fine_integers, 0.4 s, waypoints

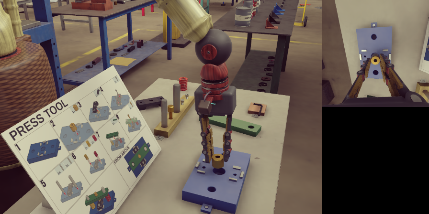R 769 -42 88, 10 0 -100, -99 6 -10, 30. Base. Camera 867 -752 567, -30 85 -44, 94 33 -1
76938,-4173,8790,-21053,22363,-1081,3009,0,0,0

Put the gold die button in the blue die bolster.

77008,-4056,8133,-21049,22358,-1130,2132,4,3,-2
